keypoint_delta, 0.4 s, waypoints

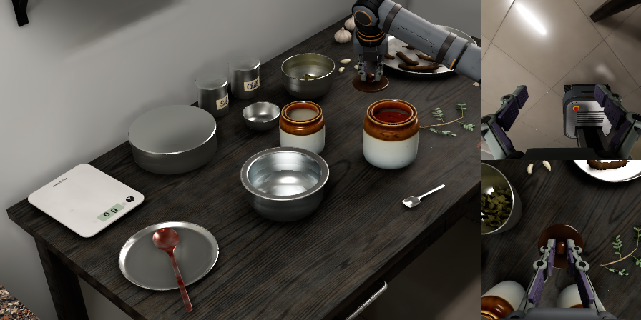R 243 975 1667, 7 93 37, 98 0 -17, 18. L 117 1246 694, 0 100 0, 0 0 100, 106. Camera 1846, -4 59 81, 100 7 0

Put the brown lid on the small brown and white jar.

R452450445468500478429500508 L500500500500500500500500500
